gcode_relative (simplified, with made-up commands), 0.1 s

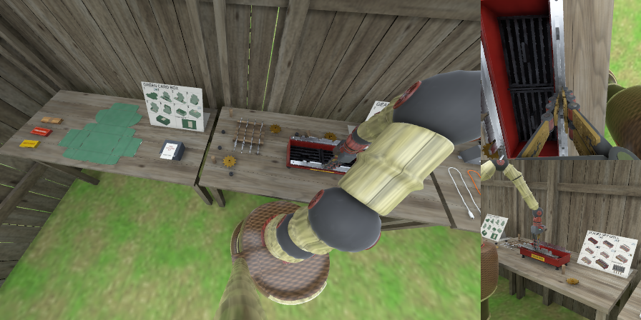R 324 -370 142, 0 0 -100, -94 35 0, 6. Base. Camera 39 174 922, 46 -8 -88, -18 -98 0

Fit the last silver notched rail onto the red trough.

G91 G1 X0.0 Y0.0 Z0.0 A0.0 B0.0 C0.0 S0.0
